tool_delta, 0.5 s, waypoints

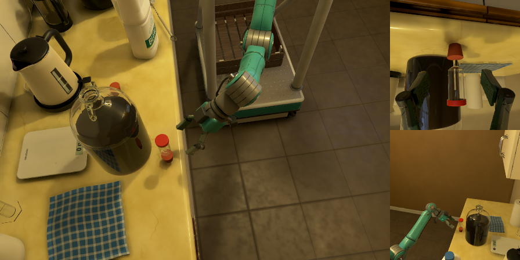R -88 786 417, -70 67 -25, 33 0 -94, 77. Camera 1771, -6 87 49, 100 7 0

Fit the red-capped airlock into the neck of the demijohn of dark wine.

R471501555500500500500
